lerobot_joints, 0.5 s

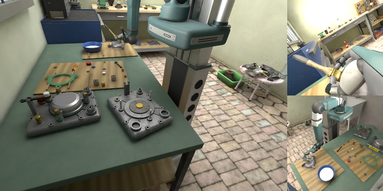R joints 87 75 102 -75 78, 129 -616 881, 63 -72 -30, -75 -66 3, 11, tips 17 28 107, 17 63 109, 6 45 62. Torso joints 747. Base. Camera 558 629 1251, -41 -69 -59, -88 47 6
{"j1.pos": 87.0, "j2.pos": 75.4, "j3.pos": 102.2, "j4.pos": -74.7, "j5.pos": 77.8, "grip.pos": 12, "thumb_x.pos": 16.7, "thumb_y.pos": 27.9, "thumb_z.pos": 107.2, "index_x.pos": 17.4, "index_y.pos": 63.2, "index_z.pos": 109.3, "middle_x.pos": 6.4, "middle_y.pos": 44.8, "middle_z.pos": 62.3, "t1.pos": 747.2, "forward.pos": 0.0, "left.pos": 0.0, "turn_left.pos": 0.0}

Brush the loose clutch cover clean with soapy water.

{"j1.pos": 84.8, "j2.pos": 76.5, "j3.pos": 95.6, "j4.pos": -69.2, "j5.pos": 77.8, "grip.pos": 0, "thumb_x.pos": 16.9, "thumb_y.pos": 38.5, "thumb_z.pos": 100.7, "index_x.pos": 20.7, "index_y.pos": 47.7, "index_z.pos": 100.8, "middle_x.pos": 6.4, "middle_y.pos": 44.9, "middle_z.pos": 62.2, "t1.pos": 747.2, "forward.pos": 0.1, "left.pos": 0.0, "turn_left.pos": 0.0}
